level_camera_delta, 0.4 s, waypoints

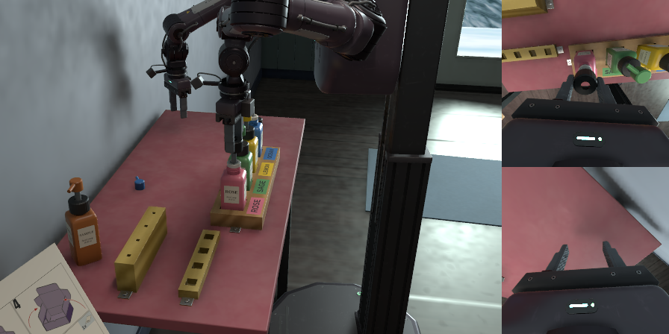R -235 692 1793, 0 100 0, -53 0 85, 66. L -34 557 1235, 0 100 1, 33 -1 95, 43. Base. Camera 762, 0 45 89, 100 -1 0

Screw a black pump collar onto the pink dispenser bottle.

R500500500500501500500 L500531500499502500490 B500500500
